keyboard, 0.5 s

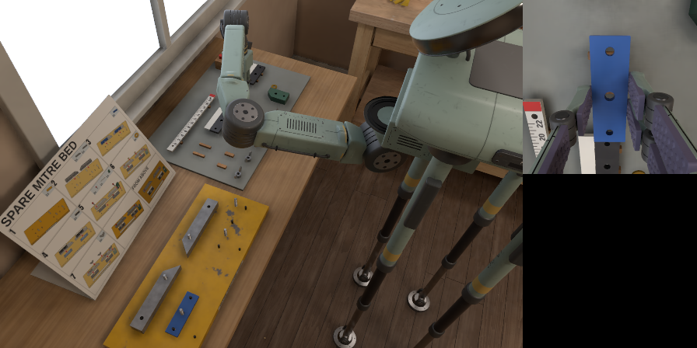R -68 941 1094, -1 100 0, 91 0 -42, 31. Base. Camera 1007, 1 79 61, 100 -1 0

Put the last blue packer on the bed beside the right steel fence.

> a4 r20 s105 x31
